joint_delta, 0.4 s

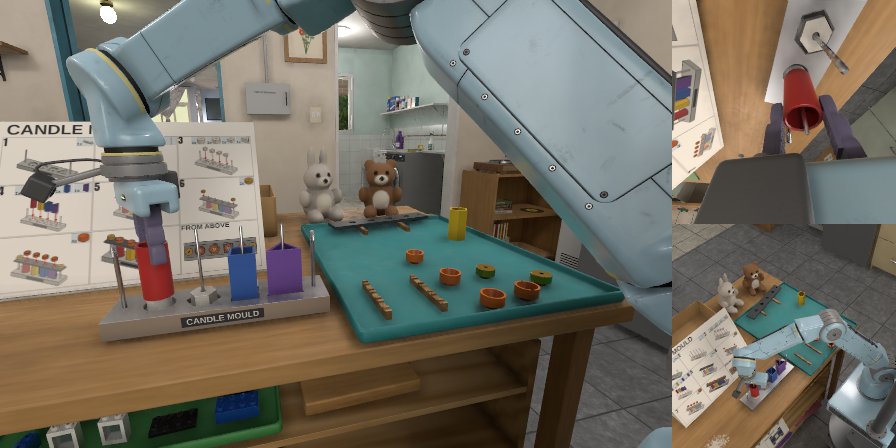R joints -44 37 13 74 -32 84 94, 420 462 99, -1 0 -100, -87 -50 1, 35. Torso joints 350. Base. Camera -26 321 232, 94 -23 -25, -24 -97 -1

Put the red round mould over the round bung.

R500504499511505483508495 B500500500
